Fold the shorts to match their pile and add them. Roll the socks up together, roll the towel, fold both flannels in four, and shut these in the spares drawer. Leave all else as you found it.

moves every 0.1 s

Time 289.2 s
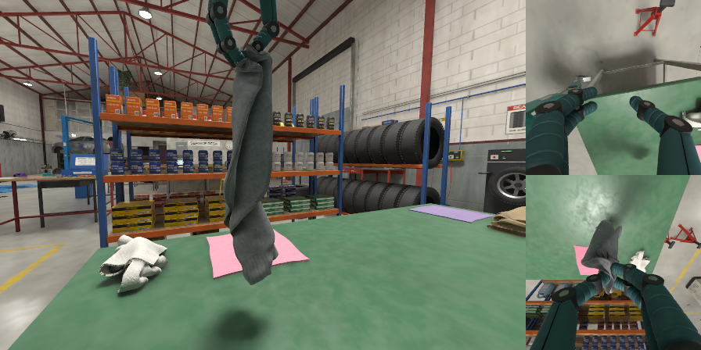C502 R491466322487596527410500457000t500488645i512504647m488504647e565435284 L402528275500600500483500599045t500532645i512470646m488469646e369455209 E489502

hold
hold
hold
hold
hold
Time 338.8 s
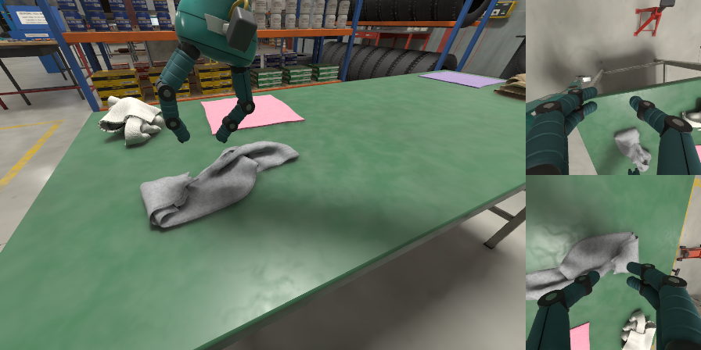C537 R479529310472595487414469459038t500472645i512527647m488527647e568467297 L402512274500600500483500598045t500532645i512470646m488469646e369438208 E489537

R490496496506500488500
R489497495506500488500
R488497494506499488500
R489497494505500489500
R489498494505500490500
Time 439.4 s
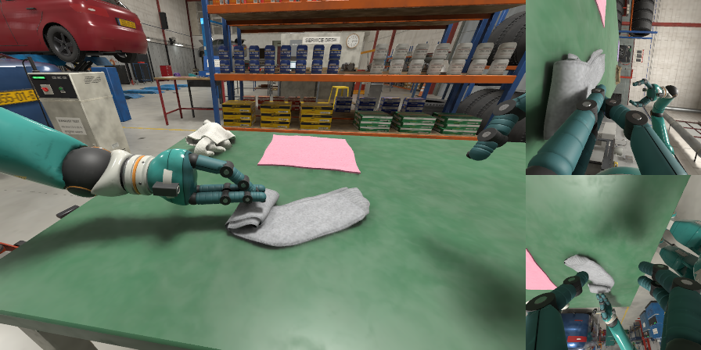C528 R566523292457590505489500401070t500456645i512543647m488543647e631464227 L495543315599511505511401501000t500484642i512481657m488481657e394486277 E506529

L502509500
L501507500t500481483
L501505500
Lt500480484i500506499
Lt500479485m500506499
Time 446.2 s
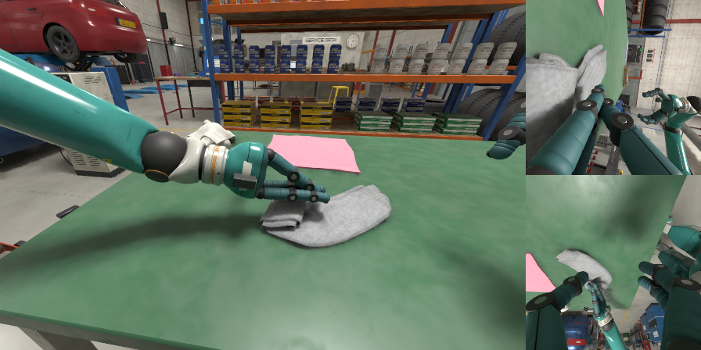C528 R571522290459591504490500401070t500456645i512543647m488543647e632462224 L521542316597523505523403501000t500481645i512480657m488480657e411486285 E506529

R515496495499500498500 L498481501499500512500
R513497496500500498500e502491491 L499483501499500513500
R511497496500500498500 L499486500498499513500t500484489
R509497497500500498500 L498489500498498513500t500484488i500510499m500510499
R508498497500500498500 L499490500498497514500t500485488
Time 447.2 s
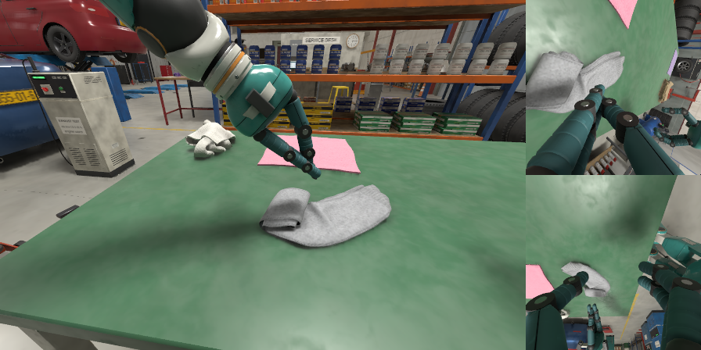C528 R582519286465594504489500401070t500456645i512543647m488543647e633457217 L519530317572569509567427512000t500480643i512479658m488479658e429439286 E506529

R506498498500500498500 L500493500497497515500t500484486i500509499
R506499498 L500494500498497515500t500481482
R505499498499500499500 L500494501498496514500t500482483i500509499e548470478
R504499499499500498500 L500495500497496514500t500481482m500508499e542481481
R502499499500500498500 L500496500497497513500t500482482i500508499e530488485
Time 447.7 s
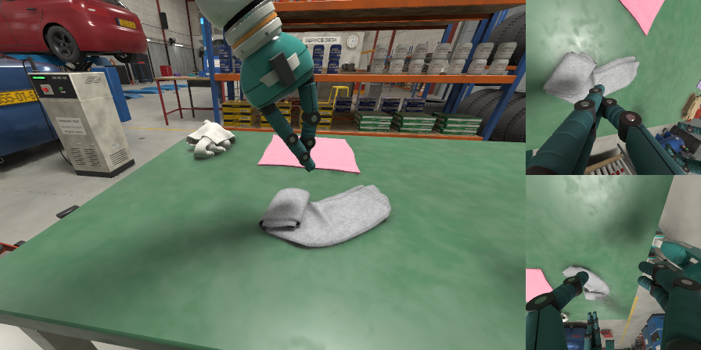C528 R585519285468595503489500401070t500456645i512543647m488543647e633456216 L518527317551586510583448520000t500480642i512479658m488479658e455421275 E506529

R502499499 L500497500498497513500t500484484e522493489
R502499500500500499500 L500497501499497512500t500485485e517495491
R501500500500500498500 L502499499498497509500t500484484m500507499
Lt500484483
L501501499500499501500
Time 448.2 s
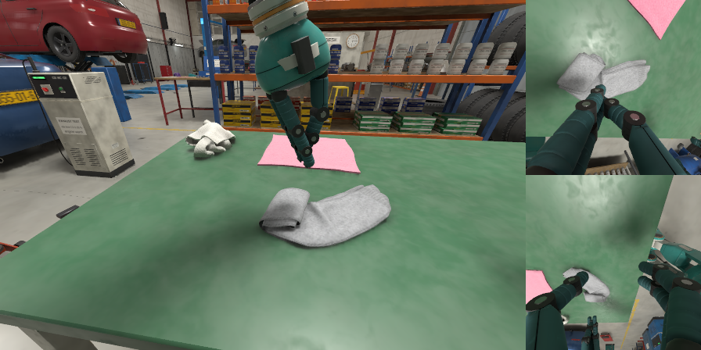C528 R585519285470595503489500401070t500456645i512543647m488543647e633456216 L518526317537593509589462525000t500483642i512481657m488481657e464419271 E506529

R500500500
Lt500483483
hold
Lt500482482
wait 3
R499500499
hold
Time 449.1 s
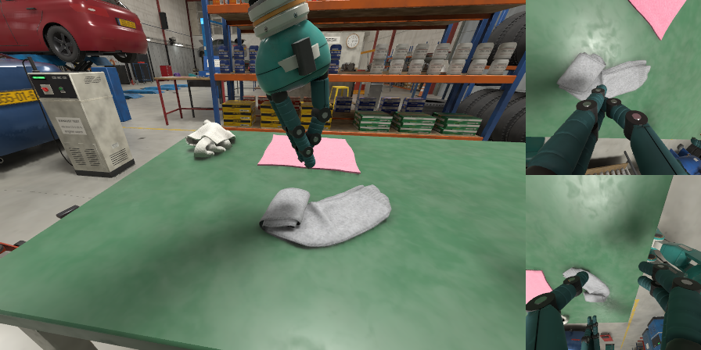C528 R585519285470595503489500401070t500456645i512543647m488543647e633456216 L518526316537593510589462525000t500484641i512482657m488482657e465419270 E506529

Li500504499
Lt500482483
hold
Lt500489489i500501500m500501500
Lt500508500i500485501m500484501
Lt500540508i500461498m500460498
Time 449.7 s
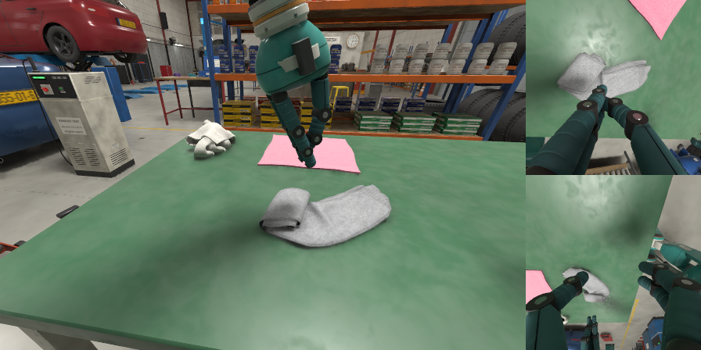C528 R585519285470595503489500401070t500456645i512543647m488543647e633456216 L518526316537593510589462525000t500486641i512482657m488482657e465419270 E506529

Lt500573506i500449493m500451494
Lt500580500i500458491m500450487
Lt500558494m500471491
Lt500533492i500487495
Lt500513497i500487495
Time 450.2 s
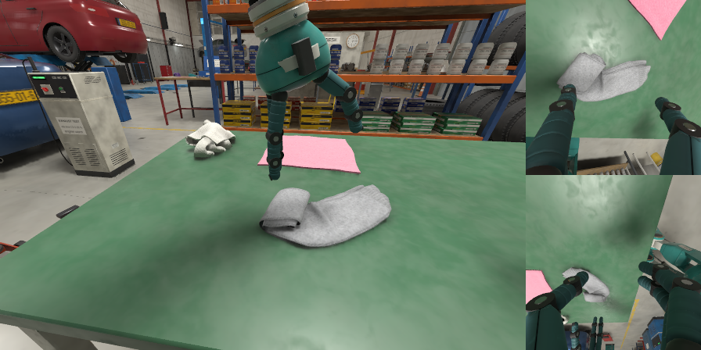C528 R585519285470595503489500401070t500456645i512543647m488543647e633456216 L518526316537593510589462525124t500572644i512437652m488426648e465419270 E506529

Li500492497
Li500492497
Lt500499501i500493497 B500498500
Li500494497 B502492500
Lt500499501 B503485500
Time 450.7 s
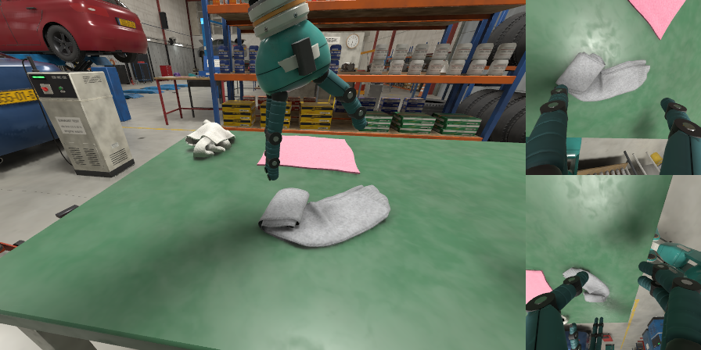C528 R585518285470595503489500401070t500456645i512543647m488543647e634456216 L518526316537592510589462525126t500576644i512427649m488425648e465419270 E506529

Li500498498m500500499 B504478500
L503500500i500497498 B505472500
Lt500499501i500496497m500501499 B506469500
Li500496496m500500499 B506468500
B506469500
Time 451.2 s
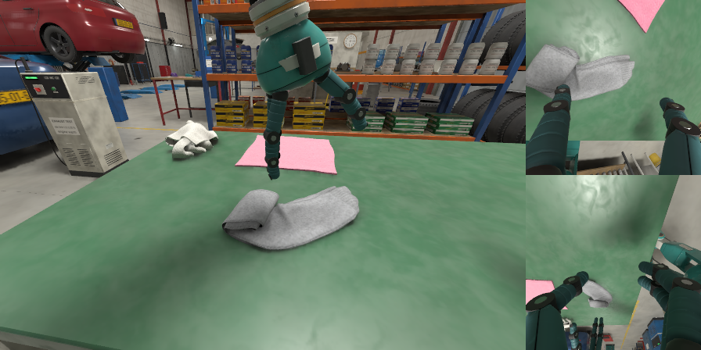C528 R585519285470595503489500401070t500456645i512543647m488543647e633456216 L519526316537593510589462525126t500576645i512429650m488427647e465419270 E506529

B506471500
L499500500i500497498 B505474500
Le497501502 B504479500
B503486500
B501494500
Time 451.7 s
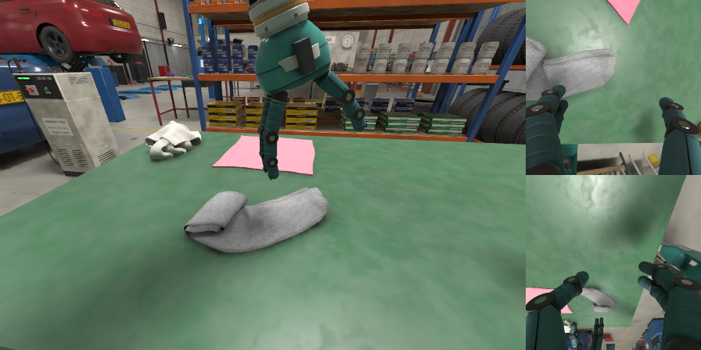C528 R585519285470595503489500401070t500456645i512543647m488543647e633456216 L518526316536593510589462525126t500575645i512426647m488426647e463419271 E506529

R498500500500500499500
R498499500
hold
hold
hold
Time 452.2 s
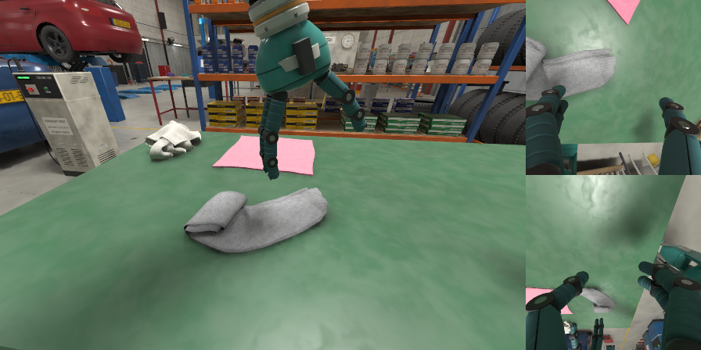C528 R585519285471596503489500401070t500456645i512543647m488543647e633456216 L518526316537593510589462525126t500575645i512426647m488426647e464419271 E506529

L501500500
L506500500501500498500
L514500500502501495500
L523500501502502492500e500507505
L531499502503502490500
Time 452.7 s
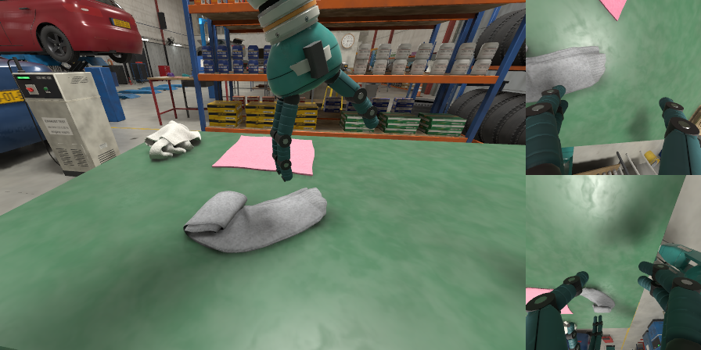C528 R585519285471596503489500401070t500456645i512543647m488543647e633456216 L525526317543589511586455523126t500575645i512426647m488426647e464421272 E506529

L536498502504501489500
L540496503505500487500e499515510
L541495505506499486500e499517511
L541494507507497486500e497520512
L538494508506494487500e496523513
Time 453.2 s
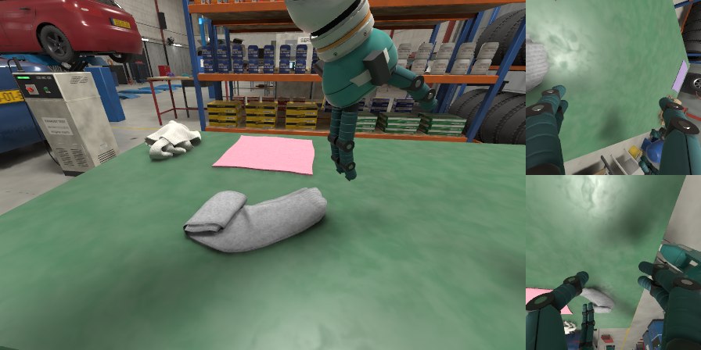C528 R585519285471596503489500401070t500456645i512543647m488543647e633456216 L547524319563575520573434519126t500575645i512426647m488426647e464430277 E506529

L534493510505492489500e495524513
L527498510503490492500e495528514
L521500509501489496500e494529514
L514503507498489499500e493529512
L507511502493491503500e493532512
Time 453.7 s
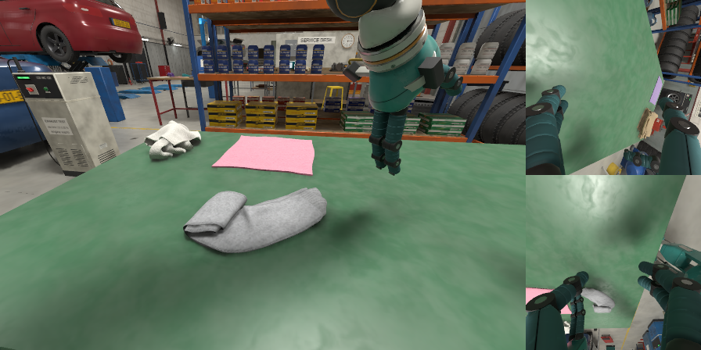C528 R585519285471596503489500401070t500456645i512543647m488543647e633456216 L561523324566567534561426529126t500575645i512426647m488426647e463444284 E506529

L499513502492492507500e494531510
L486517506493493513500e495526507
L474517513496495519500e498518504
L466517514496496522500e499514502
L463516509495498521500e499512502
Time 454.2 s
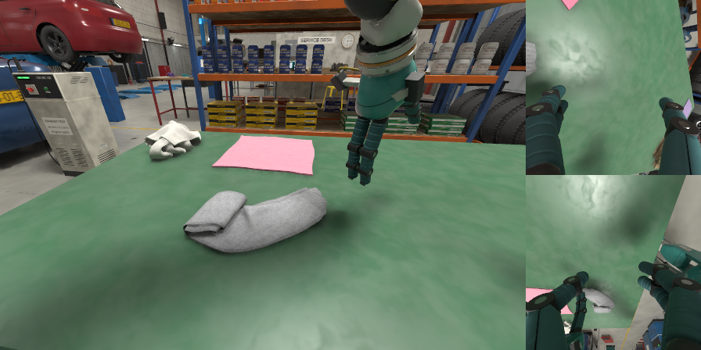C528 R585519285471596503489500401070t500456645i512543647m488543647e633456216 L550532328540586532574449545126t500575645i512426647m488426647e461457287 E506529

L463512504493500520500e499510501
L465511498491501519500e500511501
L469509494489502517500e500511501
L472506492489503514500e500509501
L475504490489504512500e500507501
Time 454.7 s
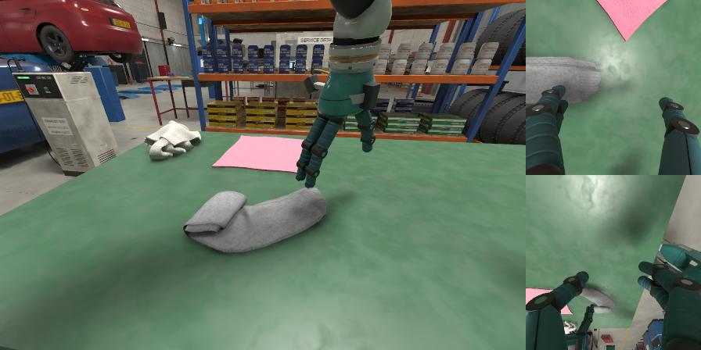C528 R585519285471596503489500401070t500456645i512543647m488543647e633456216 L531538326510598515586484548126t500575645i512426647m488426647e460462288 E506529

L479501491490504510500e500506500
L483502491491503508500e501507500
L488500493493502505500
L492500494495502504500
L496500497497501502500
